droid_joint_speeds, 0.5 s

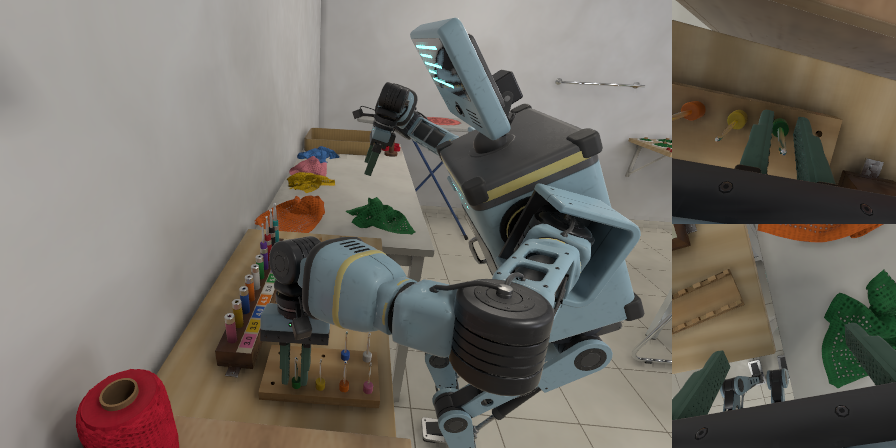R joints 133 59 -66 132 -77 107 -106, 396 -249 227, 26 0 -97, 0 -100 0, 110. L joints 133 60 -107 102 -97 93 -48, 511 405 49, -1 27 -96, 100 2 -1, 21. Torso joints 345. Base. Camera 429 841 567, 5 -89 -45, -100 -8 4

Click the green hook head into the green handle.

[0.00, 0.00, 0.00, 0.00, 0.00, 0.00, 0.00, 0.00, 0.00, 0.00, 0.00, 0.00, 0.00, 0.00, 0.02, 1.00, 0.000, 0.000, 0.000, 0.000]
